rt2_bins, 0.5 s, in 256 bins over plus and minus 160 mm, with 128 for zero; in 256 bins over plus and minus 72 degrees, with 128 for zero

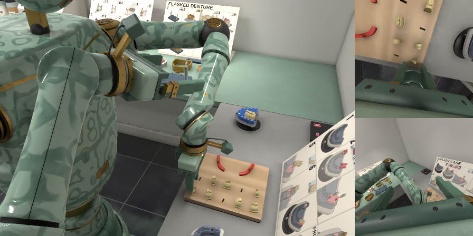R 370 -2 1287, 43 85 -29, 88 -47 -7, 110. L 391 72 919, 0 0 -100, 0 -100 0, 36. Base. Camera 548 -469 1533, -29 76 -58, 94 35 0

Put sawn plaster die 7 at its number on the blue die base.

0 128 128 128 128 128 128 0 129 127 113 128 128 128 188 128 128 128
